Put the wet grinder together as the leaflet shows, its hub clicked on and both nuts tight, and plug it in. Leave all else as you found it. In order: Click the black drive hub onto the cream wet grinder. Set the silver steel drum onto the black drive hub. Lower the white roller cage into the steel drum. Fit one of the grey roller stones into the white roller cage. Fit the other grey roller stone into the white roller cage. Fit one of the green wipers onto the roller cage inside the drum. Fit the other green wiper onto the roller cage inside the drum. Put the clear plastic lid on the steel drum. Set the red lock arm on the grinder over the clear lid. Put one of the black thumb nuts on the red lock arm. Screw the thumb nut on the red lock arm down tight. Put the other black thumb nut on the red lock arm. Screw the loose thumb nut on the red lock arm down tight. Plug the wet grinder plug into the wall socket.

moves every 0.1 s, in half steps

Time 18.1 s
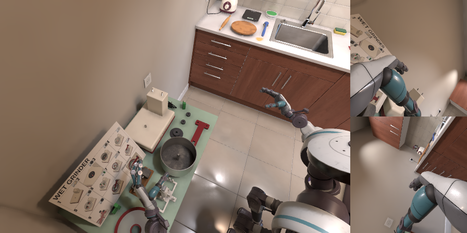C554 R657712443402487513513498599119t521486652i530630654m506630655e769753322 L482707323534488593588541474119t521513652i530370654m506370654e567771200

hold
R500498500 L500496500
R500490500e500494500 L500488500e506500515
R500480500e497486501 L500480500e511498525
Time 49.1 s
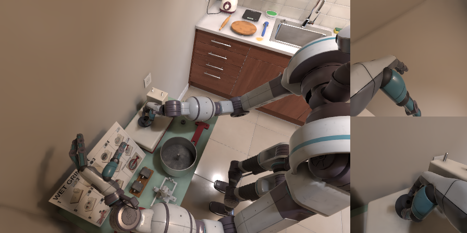C554 R463730408454586480461500592026t522525653i522591655m509554588e607713424 L442642323502488599591540503119t521514652i530370654m506370654e564712258

R499508497
R499506497
R501504498
R501504496
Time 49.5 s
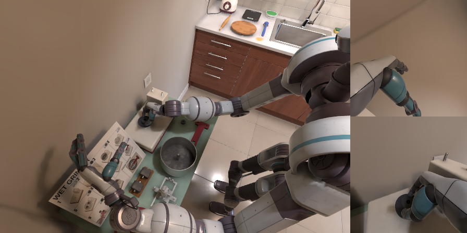C554 R464730408454586480461501592026t522526653i522591655m509554588e607713424 L442642323502488599591540503119t521514652i530370654m506370654e564712258

R499502496
R502500494
R501502496
R501500496
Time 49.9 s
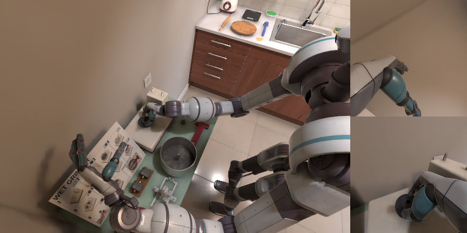C554 R464730407454586480461500592026t521526653i522591655m509554588e607713424 L442642323502488599591540503119t521514652i530370654m506370654e564712258

hold
R499502497
R497506501
hold
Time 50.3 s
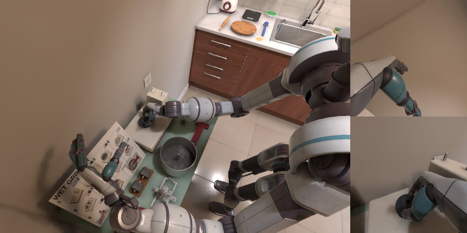C554 R464730407454586480461500592026t521525653i522591655m509554588e607713424 L442642323502488599591540503119t521514652i530370654m506370654e564712258

R501506503
hold
R498504499
R499502497
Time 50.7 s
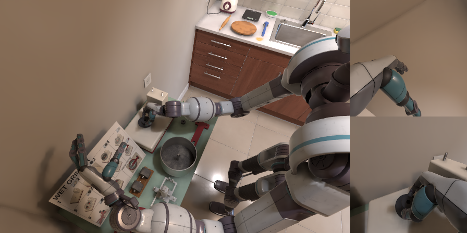C554 R464730407454586480461501592026t522525653i522591655m509554588e607713424 L442642323502488599591540503119t521514652i530370654m506370654e564712258

hold
R497500497
R497502497
R499504497
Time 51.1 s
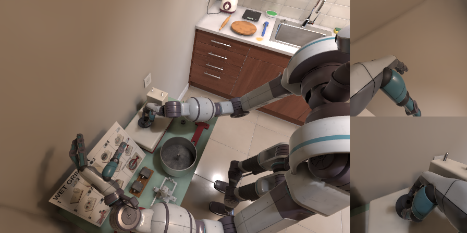C554 R464730406454586480461500592026t521525653i522591655m509554588e607713423 L442642323502488599591540503119t521514652i530370654m506370654e564712258

R501506498t501505499
hold
R500506500
R498502499
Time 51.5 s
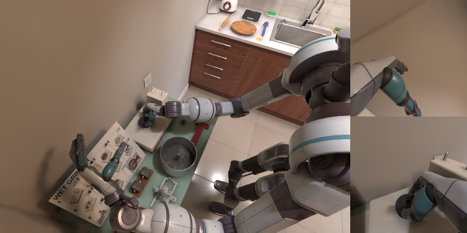C554 R464730406454586480461500592026t522526653i522591655m509554588e607713423 L442642323502488599591540503119t521514652i530370654m506370654e564712258

R496502499
R494502498
R494500498
hold
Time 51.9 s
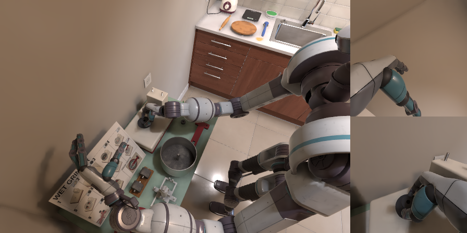C554 R463730406454587480461500592026t522526653i522591655m509554588e606713423 L442642323502488599591540503119t521514652i530370654m506370654e564712258

R500504500
hold
R501506503
hold
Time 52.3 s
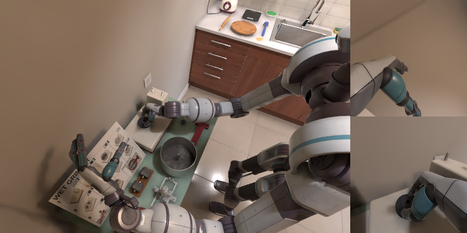C554 R463730406454586480461500592026t523525653i522591655m509554588e607713423 L442642323502488599591540503119t521514652i530370654m506370654e564712258

R502506501
R500506500
R497502501
R497504501
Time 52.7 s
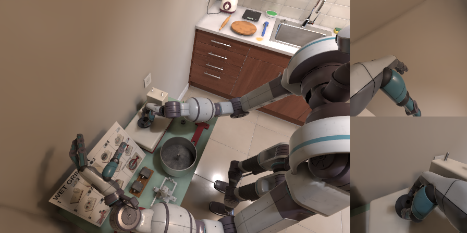C554 R463730406454586480461500592026t523525653i522591655m509554588e607713423 L442642323502488599591540503119t521514652i530370654m506370654e564712258

hold
R499506502
R500508500
hold
R497506501
R496504501
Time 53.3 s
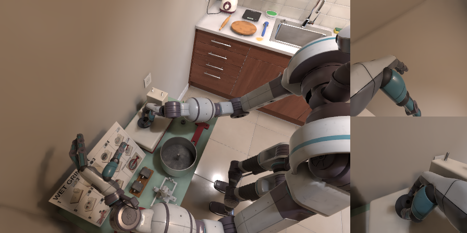C554 R463730406454586480461500592026t523525653i522590654m509554588e607713423 L442642323502488599591540503119t521514652i530370654m506370654e564712258

hold
R498506499
R500506500t498505500
R500508500
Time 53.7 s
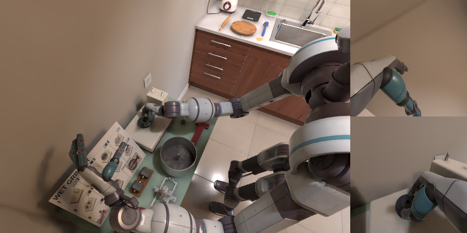C554 R463730406454586480461500592026t523525653i522590654m509554588e606713423 L442642323502488599591540503119t521514652i530370654m506370654e564712258

hold
R497506501
R494504504
hold
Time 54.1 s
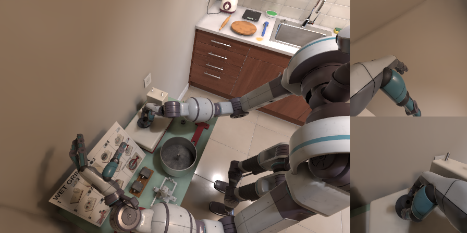C554 R462730406454586480461501592027t523525653i522590654m509554588e606713423 L442642323502488599591540503119t521514652i530370654m506370654e564712258

R497502503
hold
R499502504
R501500504
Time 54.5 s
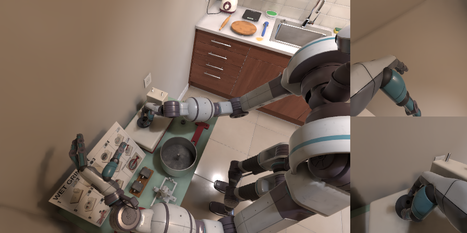C554 R462730407454586480461500592027t522525653i522590654m509554588e606713423 L442642323502488599591540503119t521514652i530370654m506370654e564712258

R501502504
R501504503
R500506500
hold
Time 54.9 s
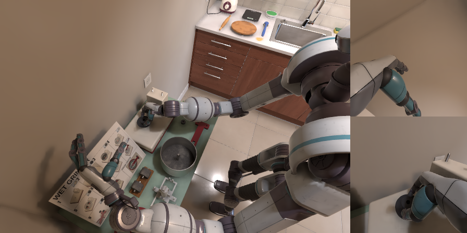C554 R462730407454586480461500592027t522525653i522590654m509554588e606713423 L442642323502488599591540503119t521514652i530370654m506370654e564712258

R501508498
hold
R502504501
R501504503
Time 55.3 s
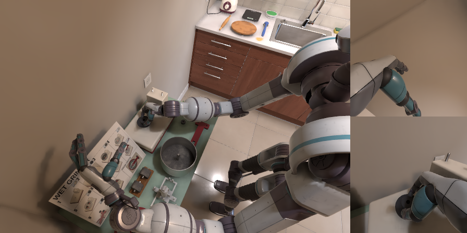C554 R462730407454586480461500592026t522525653i522590654m509554588e606713423 L442642323502488599591540503119t521514652i530370654m506370654e564712258

R499504502
R499500502
R501502504
R501502504
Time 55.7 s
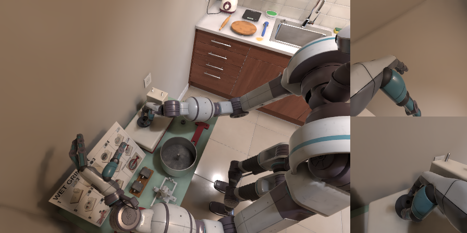C554 R462730408454586480461500592026t522525653i522590654m509554588e606713423 L442642323502488599591540503119t521514652i530370654m506370654e564712258

R503498503
R504500501
R502504501
R498506499
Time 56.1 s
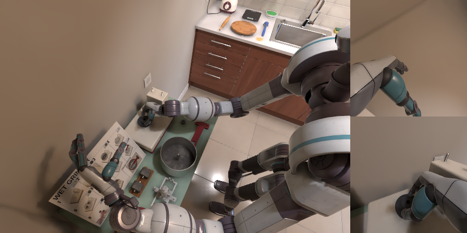C554 R463730408454586480461500592026t522525653i522590654m509554588e607713423 L442642323502488599591540503119t521514652i530370654m506370654e564712258

hold
R500506500
hold
hold
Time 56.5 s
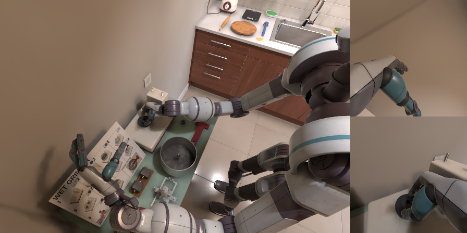C554 R463730408454586480461500592026t522525653i522590654m509554588e607713423 L442642323502488599591540503119t521514652i530370654m506370654e564712258

R500496500e496494511
R501488498e493490521
R501484490e491490520
R505488479t500506499e491492514
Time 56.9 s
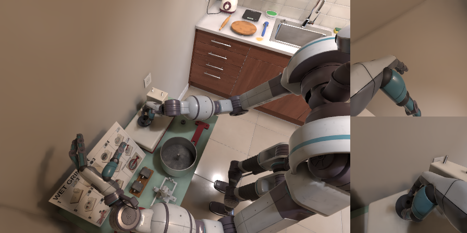C554 R463728407454586480461500592026t521525653i522590654m509554588e606712426 L442642323502488599591540503119t521514652i530370654m506370654e564712258

R508494471e495498502
R508498469
R507502475
R504502482
